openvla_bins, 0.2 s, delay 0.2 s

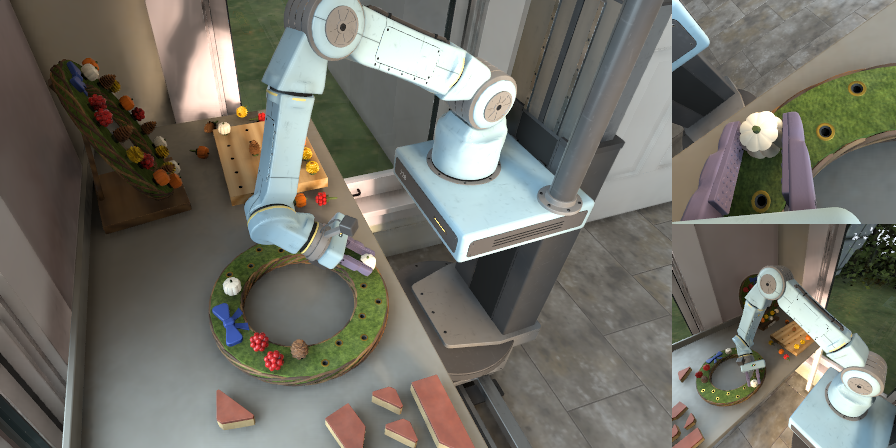R 53 79 897, 85 47 24, -18 68 -71, 29. Base. Camera 724, 0 -72 -69

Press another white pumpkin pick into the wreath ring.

128 128 128 128 128 128 157 128 128 128
